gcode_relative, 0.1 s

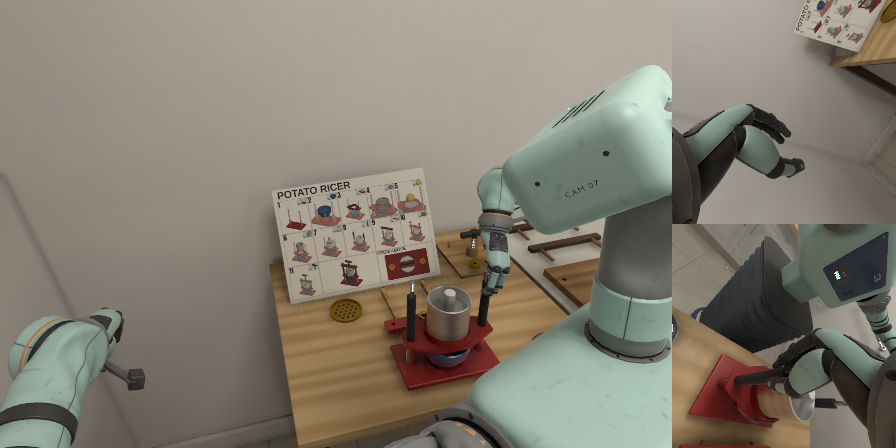R 345 -213 185, 12 14 -98, -76 65 0, 10, tips 12 24 104, 18 47 106, 4 47 105. L 521 442 271, 40 17 -90, -84 47 -28, 34, tips 12 -16 104, 18 -63 105, 4 -63 105. Base. Camera -83 376 745, 75 -44 -50, -54 -84 -7

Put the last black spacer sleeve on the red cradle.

T1 G91 G1 X0.0 Y0.0 Z0.0 A0.0 B0.0 C0.0 S15.1
T1 M100 (thumb) 0.0 -1.9 0.4
T1 M100 (index) -0.1 1.0 0.2
T1 M100 (middle) 0.6 1.8 0.2
